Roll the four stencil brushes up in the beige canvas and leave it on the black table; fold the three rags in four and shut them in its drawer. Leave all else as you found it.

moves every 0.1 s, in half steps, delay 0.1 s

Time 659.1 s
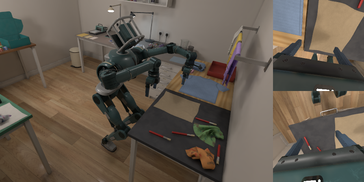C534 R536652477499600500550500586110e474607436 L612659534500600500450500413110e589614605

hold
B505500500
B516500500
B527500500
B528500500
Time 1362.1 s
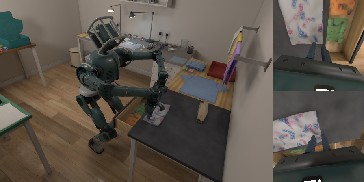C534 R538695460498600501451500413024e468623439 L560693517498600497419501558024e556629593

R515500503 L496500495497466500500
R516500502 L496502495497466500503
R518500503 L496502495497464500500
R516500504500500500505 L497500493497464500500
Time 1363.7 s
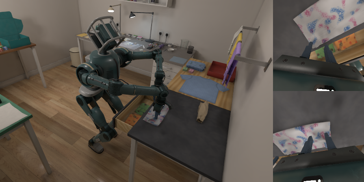C534 R552695463497600502453500412040e480627449 L557694512505599490409500459040e556627592

R519502511 L492502484497466498500e497490483
R520504517 L486504478497468498500
R522504518 L486506475497470498500
R523504519 L485506472497472498500
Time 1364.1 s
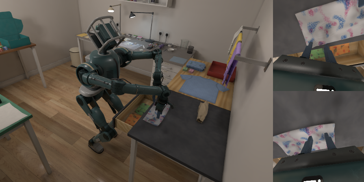C534 R557696467497600502453500412040e484628454 L555694507510599489424501436040e555626587

R524502522 L485506472497472498500
R522502521 L485506472497470498500
R520504520 L485506472497470498500
R522506521 L485506472498472499500
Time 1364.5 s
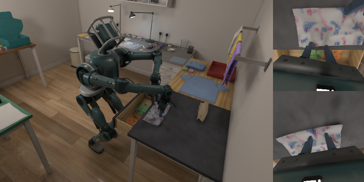C534 R562696471497600502453500412040e489630461 L551696501514599490440500420040e554626580

R521508525 L482508470498478499500
R521512530 L481512464498484499500e488500459
R521516530 L482516463500486500500
R519516528 L483514466500488500500
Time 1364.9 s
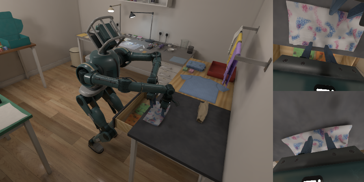C534 R566699477497600502453500412040e493634469 L548699493515598492451500413040e551626571

R513510517 L488510482500492500500
L495504494
R500500500
L500500500
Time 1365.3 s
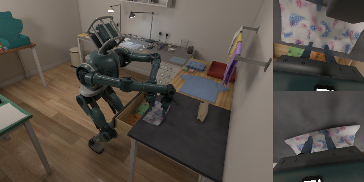C534 R567700479497600502453500412040e494635472 L546699492516598492453500412040e550627568

R500500500 L500500500
R501508498 L500506497
R501518496 L501514496
R501520498 L501518496
R501516498 L500516497
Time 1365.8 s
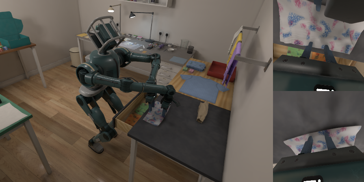C534 R567702478497600502453500412040e494637473 L547701491516598492453500412040e550629567

R500510500
L498502499499500502500
hold
hold
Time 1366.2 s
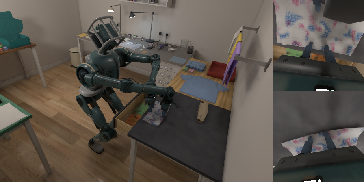C534 R567704478497600502453500412040e495638473 L546703491515598491453500412040e550630567

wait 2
R500502500 L502504501
R500506500 L502508501
R500508500 L500508500
R500508500502500501494 L501510498500500500494
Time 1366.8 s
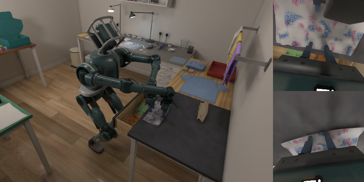C534 R567705478497600502453500412040e495638473 L546703491515598491453499412040e550630567

R500510500
R500512500
R500510500500498500497 L500508500
hold
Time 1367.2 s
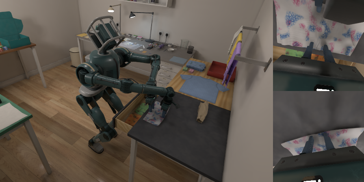C534 R567705478497600502453500412032e495639473 L547703490515598491453500412034e550630567

R500510500502500501500 L500510500
R500510500502500501496 L500510500502500501494
hold
L500508500
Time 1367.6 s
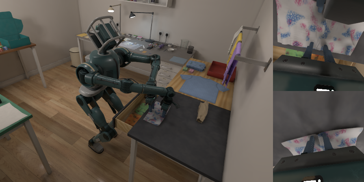C534 R567705478497600502453500412028e495639474 L546703490515598492453500412029e550630566

L502508501500500500497
R499508502500500500494 L502510501500500500494
hold
R500510500502500501497 L500508500500500500497
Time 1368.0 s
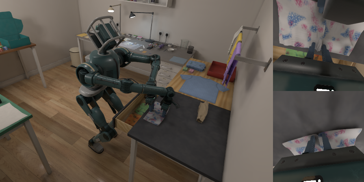C534 R567705478497600501453500412023e495638473 L547703490516598492453500412023e550630567

hold
R500508500502500501496 L500510500502500501496
hold
R500510500 L500508500500500500497
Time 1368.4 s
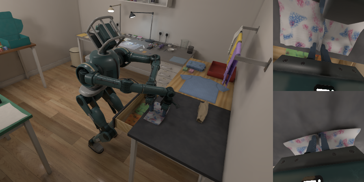C534 R567705478497600502453500412016e495639474 L546703490516598492453500412017e550630566

hold
R500510500500500500494 L502510501499500502496
hold
L502510501502500501500
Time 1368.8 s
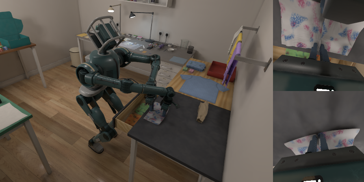C534 R567705478497600502452500412011e495639473 L546703490515598491453499412011e550630567

hold
R500510500502500501494 L500508500500500500495
R502508501502500501494 L502510501500500500495
R500510500
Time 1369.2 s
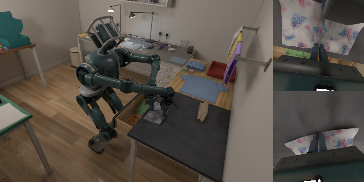C534 R567705478497600502452500412005e495639474 L546703490515598491453499412005e550630567

R500510500
hold
R500510500500500500490
hold
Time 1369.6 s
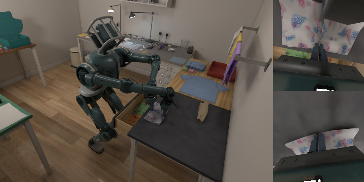C534 R567705478497600502452500412004e495639473 L546703490515598491453499412005e550630567

hold
hold
R500508500
hold
R500510500
hold
L500508503
hold
L502510501
hold
hold
hold
hold
hold
hold
hold
hold
hold
hold
hold
hold
hold
hold
hold
R500508500
hold
R500510500
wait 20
R500498500503498500500 L500500503504500498500
R500486503506498499500 L502488504507500497500
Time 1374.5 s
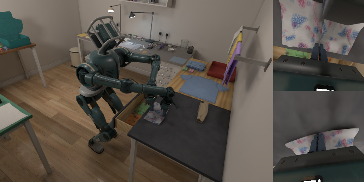C534 R567705478497600502453500412004e495638473 L547703491515598491453500412004e550630567

R502470504507500497500 L502472504510500497500
R503458507508500496500 L503458507511500495500
R504456508509500494500 L506456509510500493500
R507456510510500493500 L507458510510500493500
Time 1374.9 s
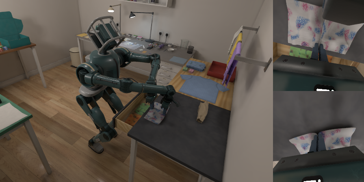C534 R568697480500600508453507412004e493634469 L547696492519598499453509412004e549626565

R508458513512500494500 L506458512509500494500
R509458514512500494500 L508458513511500495500
R509458514509500494500 L508460513512500494500e490468497
R508458513509500494500 L508460513510500493500
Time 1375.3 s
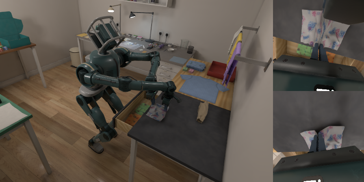C534 R570687483505599516454516413004e492630468 L549686495523597507453517413004e547620564

R507458515512500494500 L508458513510500493500
R508460516512500494500 L509460514511500495500
R508462513509500494500 L508464513511500495500
R508466513508500496500 L508466513508500496500
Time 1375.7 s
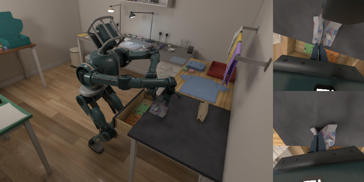C534 R571679485509597523455524414004e491627467 L551678497527595513454525415004e545615564

R506474509507500497500 L506474509506500495500
R504482508505500496500 L507482507505500496500
L502492504
R502498501
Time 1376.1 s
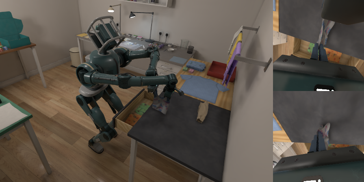C534 R572674487511596527455529415004e491626467 L552673499530594517455530416004e544613564

hold
hold
hold
hold
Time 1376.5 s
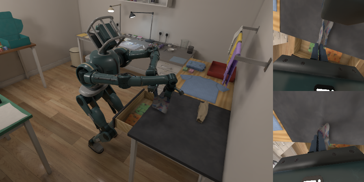C534 R573674487511596527455529415004e491626468 L552673499530594517455530416004e544613564

hold
hold
hold
hold
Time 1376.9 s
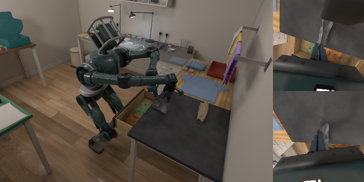C534 R573674487511596527455529415004e491626468 L552673499530594517455530416004e544613564

hold
hold
hold
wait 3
R496508495 L498508496
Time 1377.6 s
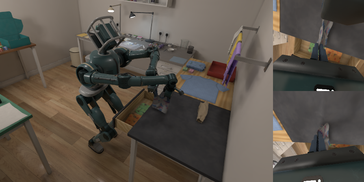C534 R573674487511596527455529415004e491626468 L552673499530594517455530416004e544613564

R493516490500502500500 L494516491
R490524483 L490524483498500499500
R488528482 L488526482
R488530482 L488528482
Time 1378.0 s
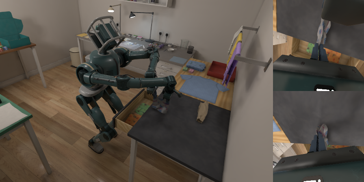C534 R570679484511596527454529416004e489627463 L550678496530594517455530416004e544615561

R490530483501500498500 L488530482
R490530483 L488530482e490512476
R490530480503500500500 L491530481501500498500
R490530480 L490530480
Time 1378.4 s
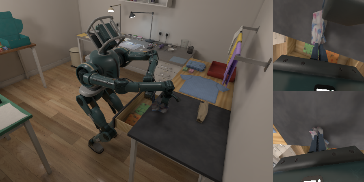C534 R568685480512595528455530416004e487630458 L548684492531594517455530416004e542618556

R490528480 L488530479
R488528479501500498500 L488526479
R486528478 L487528481503500500500
R486526478 L488526479
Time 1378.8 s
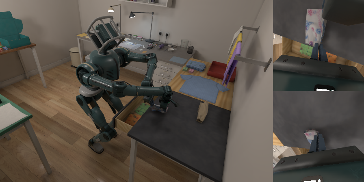C534 R565692475513595529455531416004e484634453 L545691487531593519455532416004e539623550

R488526479 L486526478
R488526476503500500500 L486524478
R486524475 L486524475
R484522474 L484522474
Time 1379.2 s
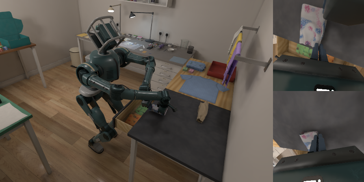C534 R562697471513595530455533417004e481636449 L542696483531593519455532416004e535627545

R484520474 L484520474
R486518475 L486518475
R488514479 L486516478
R490512483 L490512483
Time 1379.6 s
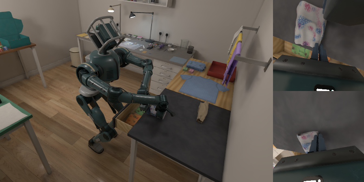C534 R559702465513595530455532417004e478638445 L538701477531593519455532416004e531631540

R492508487 L492506487
R496504492
L498502499
L500502500
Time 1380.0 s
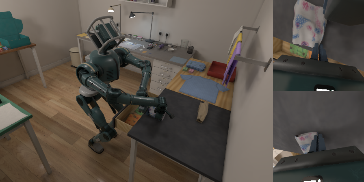C534 R558702464513595530455532417004e477639444 L538701476531593519455532416004e529632538

hold
R500500500500500500522 L498502499501500498521
R499498494 L496500492
R495496486498502499521 L492498487502500501517e482500484
R488492479496502499500 L488494479498502503500e482494487
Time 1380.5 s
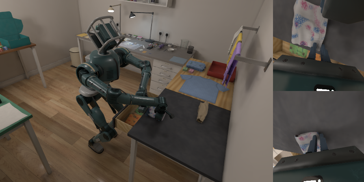C534 R558702463513595530455532417020e476639444 L537701475532593519456533417024e527633536

R484488474493500503507 L486490475495502504504
R482474470492500504500 L494482484491500509500
R479464468491500506504 L502476494489500512504
R477458466490500507500 L506472499488500513500
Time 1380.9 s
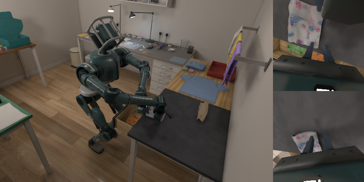C534 R554698457511596525454527415035e473634441 L535698471527595515453526416035e527631537

R476458465490500507500 L506476499489500515500
R468464462491508506500 L507486500495500511500
R457470457492516504504 L510494500497500508504
R454472455494520505500e457470474 L510498500498500506500
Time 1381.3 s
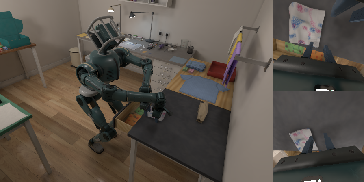C534 R548689449508598517449519416039e467629437 L537694471519598509451517414039e531630540

R454472455493520507500 L512500501498500506500
R454472455493520507500 L512500501498500506500
R453472456494518505504 L510498500496498505504
R453472456492518504500 L510498500498498503500
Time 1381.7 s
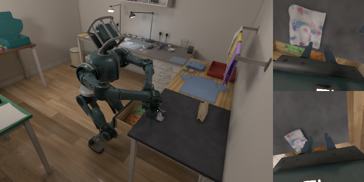C534 R538683439506599511437512424043e458623432 L539694471514599507451513414043e533630542

R452472458491520506500 L512500501499500504500
R446472469494524505500 L514502498498500506500
R438472480496528505500 L518504496499500509500
R434470485496530505500 L519504494499502509500
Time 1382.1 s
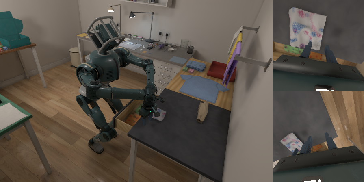C534 R525676430503600504422505437044e447619428 L543694470509599506451509413044e533632542

R434470485496530505500 L519504494500502507500
R436470486496530505500 L521504495500502507500
R439472488496528505500 L519504494498502506500
R463484493498518503500
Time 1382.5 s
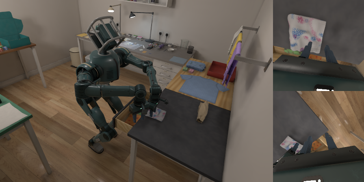C534 R511670427501600500410501456044e435616426 L547695469503600505449506414044e532635540

R487496498 L503502500
hold
hold
L502504501502498501500
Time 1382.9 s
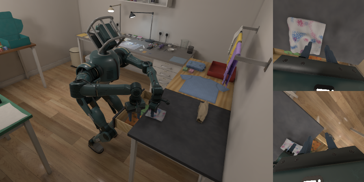C534 R509669427500600500409500459044e433616425 L547695469503600505449506414044e532635540

L505510504
L504518505
L504522505
L503522502
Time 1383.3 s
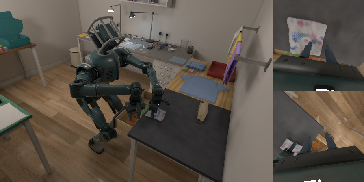C534 R509669427500600500409500459044e434616425 L548698470503600505450506414044e532637541

L502520501
L500514500499500502500
L500510500
hold
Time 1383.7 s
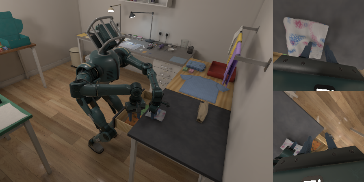C534 R509669427500600500409500459044e434616425 L548702470502600505450505414044e533639541

hold
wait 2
L500502500
L500506500
L500508500
